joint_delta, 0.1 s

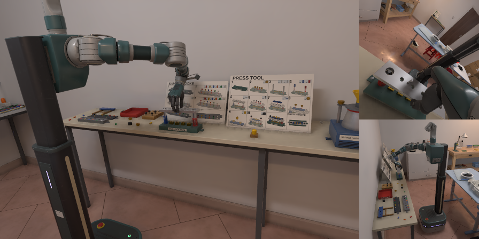R joints 80 52 -101 74 -75 104 23, 465 -332 124, -1 2 -100, -100 3 1, 46, tips 15 17 124, 24 77 126, 6 78 125, -10 43 56, -22 41 51. Torso joints 771. Base. Camera -623 -864 457, 85 42 -31, 42 -91 -8

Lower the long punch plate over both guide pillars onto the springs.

R500500500499500501500485t503535490i498482497m500483495r500500500l500500500
